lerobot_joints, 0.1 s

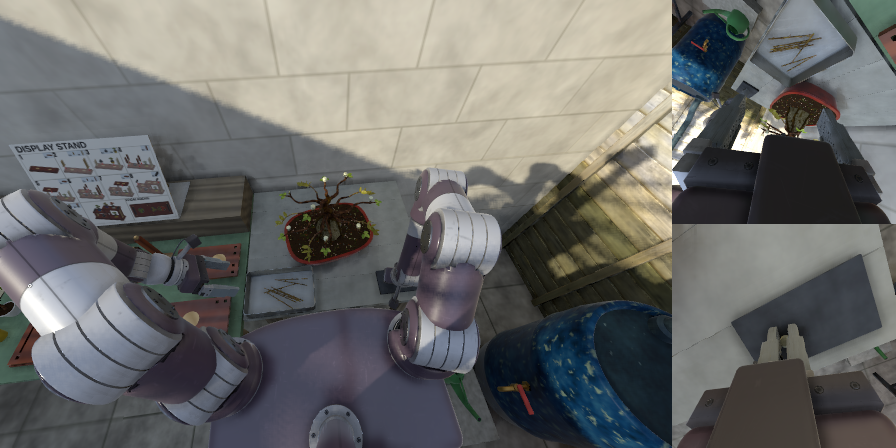R joints 19 45 52 105 -1 -40 0, 304 -269 28, 27 -9 -96, -31 -95 0, 12. L joints 42 14 49 100 -137 -52 -141, 312 254 226, 8 -64 -77, 89 39 -23, 94. Torso joints 806. Base. Camera 12 -10 889, 55 -8 -83, -15 -99 0
{"right_j1.pos": 18.6, "right_j2.pos": 45.3, "right_j3.pos": 52.4, "right_j4.pos": 105.2, "right_j5.pos": -0.5, "right_j6.pos": -39.7, "right_j7.pos": 0.0, "right_grip.pos": 13, "left_j1.pos": 41.7, "left_j2.pos": 13.8, "left_j3.pos": 48.8, "left_j4.pos": 99.6, "left_j5.pos": -137.5, "left_j6.pos": -51.6, "left_j7.pos": -140.6, "left_grip.pos": 100, "t1.pos": 805.6, "forward.pos": 0.0, "left.pos": 0.0, "turn_left.pos": 0.0}

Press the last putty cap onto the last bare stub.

{"right_j1.pos": 18.5, "right_j2.pos": 43.3, "right_j3.pos": 52.3, "right_j4.pos": 107.0, "right_j5.pos": -0.5, "right_j6.pos": -39.3, "right_j7.pos": 0.0, "right_grip.pos": 0, "left_j1.pos": 41.8, "left_j2.pos": 13.8, "left_j3.pos": 48.9, "left_j4.pos": 99.6, "left_j5.pos": -137.5, "left_j6.pos": -51.6, "left_j7.pos": -140.6, "left_grip.pos": 100, "t1.pos": 805.6, "forward.pos": 0.0, "left.pos": 0.0, "turn_left.pos": 0.0}
